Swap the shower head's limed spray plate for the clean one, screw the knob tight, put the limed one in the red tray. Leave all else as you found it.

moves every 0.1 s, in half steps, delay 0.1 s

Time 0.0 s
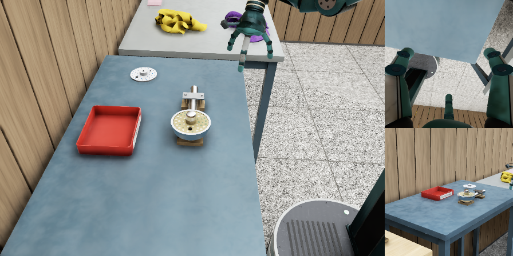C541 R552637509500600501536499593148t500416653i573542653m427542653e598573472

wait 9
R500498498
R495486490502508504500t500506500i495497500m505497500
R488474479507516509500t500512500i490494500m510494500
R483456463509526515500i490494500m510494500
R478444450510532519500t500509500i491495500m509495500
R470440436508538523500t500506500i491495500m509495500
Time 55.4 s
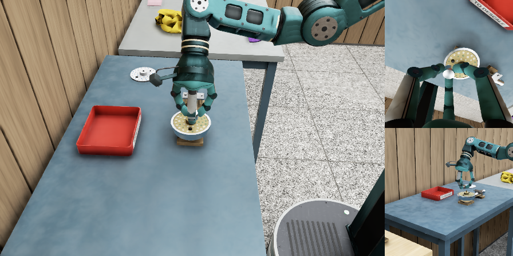C541 R504625408500600500514500599021t500481652i516509651m483510651e571571425

R510528407500566500500i491493495m510493495
R508560435500546500500i491493495m510492495
R505584465498526500500i491493495m510492495
R503590490i491493495m510492494
R500576500i491493495m510492494
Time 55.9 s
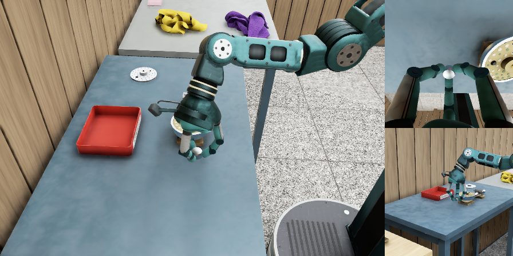C541 R506639389501600500555500584021t500481652i516509651m483510651e581580414

R500552502500500502500i491493495m510492494
R500528500t500506497i494495497m507495497
R500514500t500501499i498499499m502499499
Rt500499500i501500500m499500500
Rt500499500i501501500m499501500
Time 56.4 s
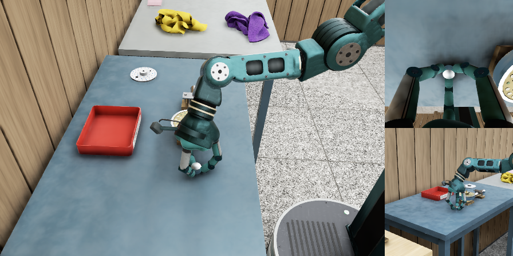C541 R506649390500600500555500584023t500480652i517510651m483510652e580579414

Rt500498500i502501500m498501500
Rt500498500i502501500m498501500
Rt500493500i506504500m494504500
Rt500491500i508505500m492504500
R500498500i507504501m493504501
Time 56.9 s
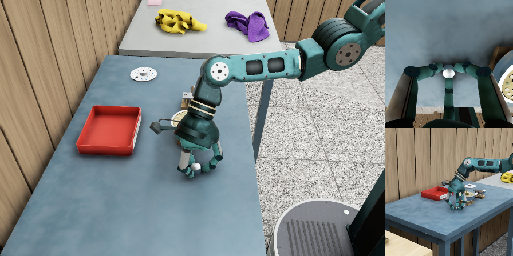C541 R506649390500600500555500584032t500475652i521512651m479512652e580579414

R500486500i505503501
R500466500
R500438500
R500416504
R500412522
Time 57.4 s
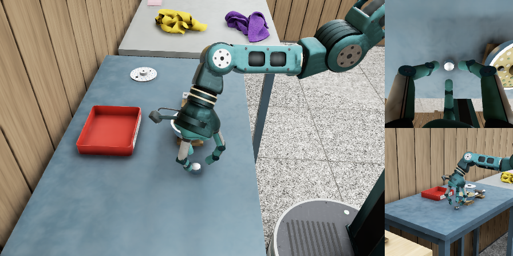C541 R506639390499600500555501584045t500469652i527515652m473515653e581580414

R498422544
R492452573
R490482593
R489496601
R490500595
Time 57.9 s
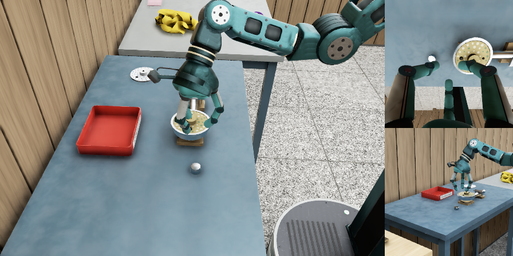C541 R504626407500600500555500584045t500469652i527515652m473515653e580579421

R494502569
R498506540
R498504518
hold
hold
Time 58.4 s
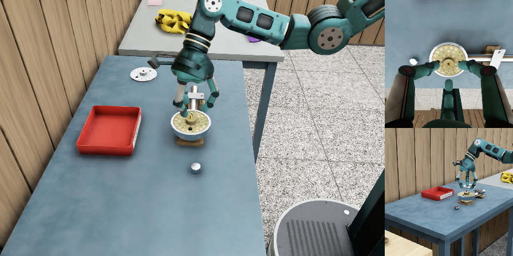C541 R503626421500600500555500584045t500469652i527515652m473515653e578578429

hold
hold
R500508500
R500520500
R500532500
R500538500
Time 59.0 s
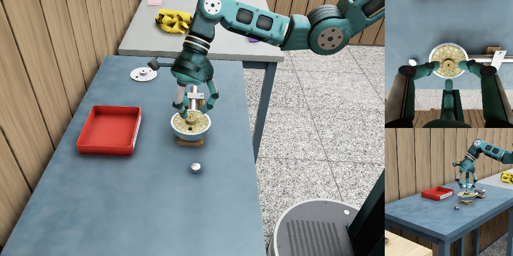C541 R503629421500600500555500584045t500469652i527515652m473515653e578578429

R500532500
R500520500t500502500i498499500m503499500
R500510498500500500500t500507500i493496500m507496500
R502506498t500511501i490494500m511494500
R500502500t500511501i490494500m511494500
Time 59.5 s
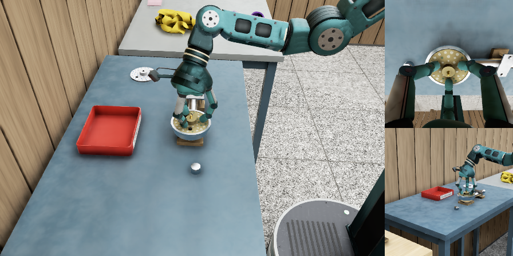C541 R503635421500600500555500584041t500471652i525515652m475514653e578578428

Rt500503500i498499499m502499499
Rt500505498i493496497m507496497
Rt500510494i486492492m514492492
Rt500516492i479488488m521488488
Ri481489489
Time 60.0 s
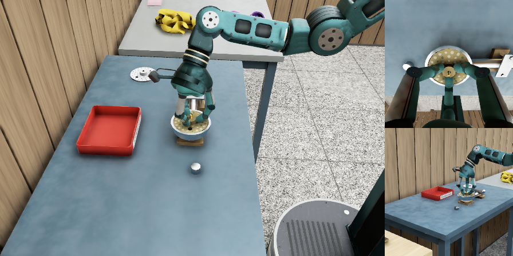C541 R503636421500600500555500584022t500480652i517510652m483510652e578578428

Rm519489489
hold
R500498500
hold
R500498500
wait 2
R500486500
R500472500
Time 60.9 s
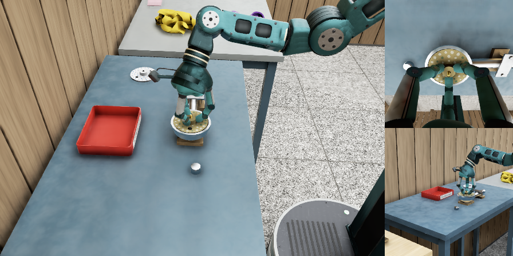C541 R503635421500600500555500584021t500481651i517510651m484509651e578578428

R500464500
R500462500
R500458500500500504500
R500460500501500510500
R502466500500500520500
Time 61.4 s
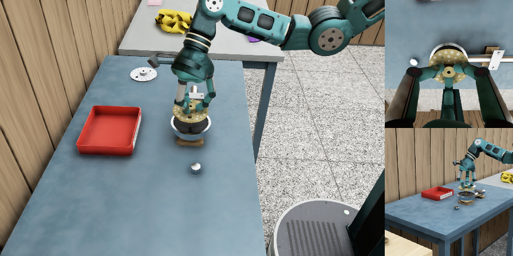C541 R503624421496600500555502584021t500481651i517510651m484509651e579579428

R506474499499500530500
R506480499499500536500
R506484499499500538500
R504488502501500534500
R502492500500500526500
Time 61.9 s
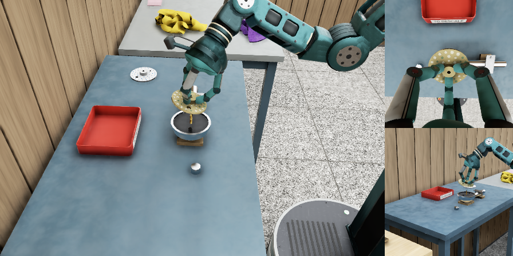C541 R503618421468595500552518584021t500481651i517510651m484509651e591588428

R500496500499500514500
hold
hold
hold
R500500500
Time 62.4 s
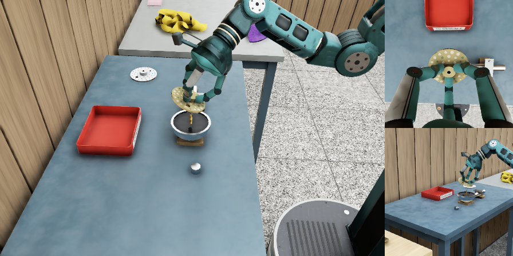C541 R503618421459591499550523584021t500481651i517510651m484509651e597591427

R500502500
hold
hold
hold
R500500500 B503500500
B513500500
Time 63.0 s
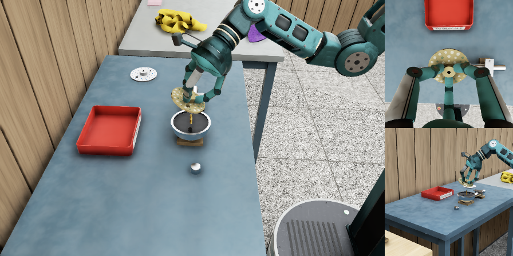C541 R503618421459591499550523584021t500481651i517510651m484509651e597591427

B527500500
B540500501
B550500501
B557500501
B560500501
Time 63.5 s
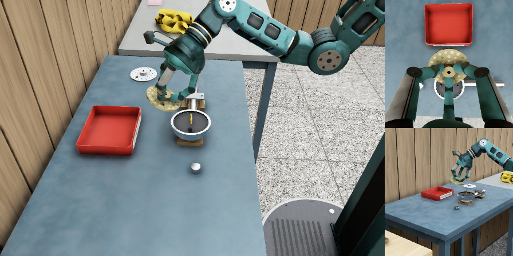C541 R480618422459591499550523584021t500481651i517510651m484509651e574591429

B560500501
B557500501
B550500500
B540500500
B528500500
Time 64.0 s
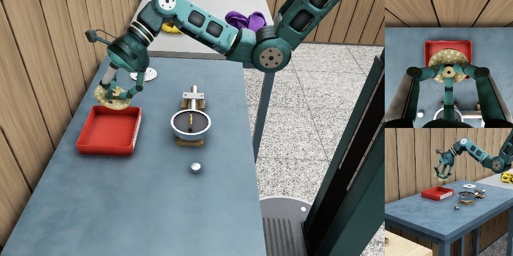C541 R453618424460592499550523584021t500481651i517510651m484509651e550591431

Ri482488489 B514500500
Ri482488489
Ri482488489
R506496500i482488489
Ri482488489m518489489
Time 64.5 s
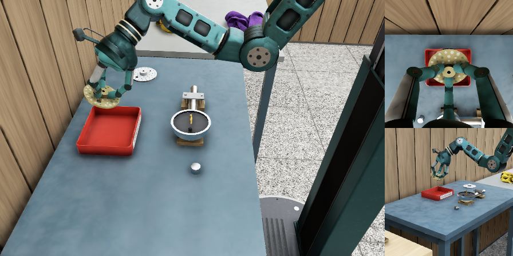C541 R449618424459591499550523584021t500481651i516510651m484509651e542591431

Ri482488489m518489489
Ri482488489m518489489
Ri482488489m518489489
Ri482488489m518489489
Ri482488489m518489489
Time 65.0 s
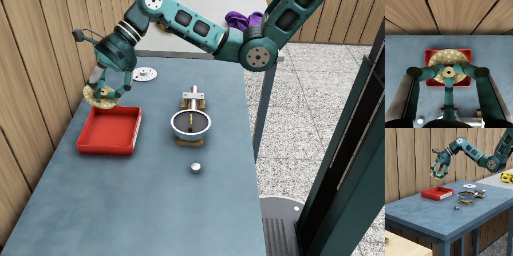C541 R448618424459591499550523584021t500481651i516510651m484509651e542591431

Ri482488489m518489489
R500504498498502500500i482488489m518489489
R502508496496506502500i482488489m518489489
R503518494496508496500i482488489m518489489
R503530492497510488500i482488489m518489489
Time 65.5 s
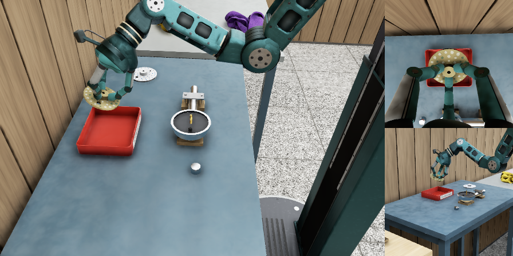C541 R448619424459591499552524582021t500481651i516510651m484509651e543591431

R501534492497510484500i482488489m518489489
R498526494499506486500i482488489m518489489
R498514498499502492500i482488489m518489489
Ri482488489m518489489
Ri482487489m518489489
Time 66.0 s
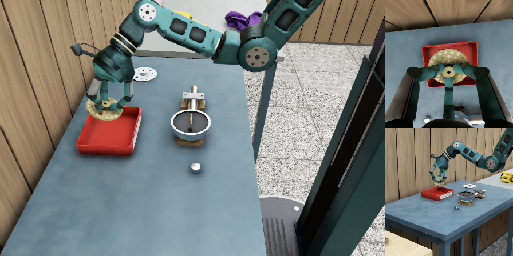C541 R449626422469595499559520578021t500481651i516510651m484509651e541590430

R502498500500500500500i482487489m518489489
Ri482487489m518488489
Ri482487489m518488489
Ri482487489m518488489
R498506500500500494500t500514493i482487489m518488489
